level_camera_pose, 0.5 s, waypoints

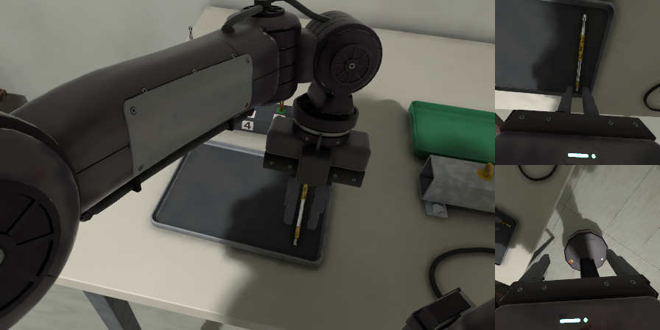R 127 256 12, 0 100 0, 42 0 -91, 110. L 82 397 279, -6 97 -25, 97 0 -24, 19. Camera 441, 2 74 67, 100 -3 0
R532564253500600500542500409110 L521599320494597475597500476019

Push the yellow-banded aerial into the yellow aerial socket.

L520605320494597475597500476020
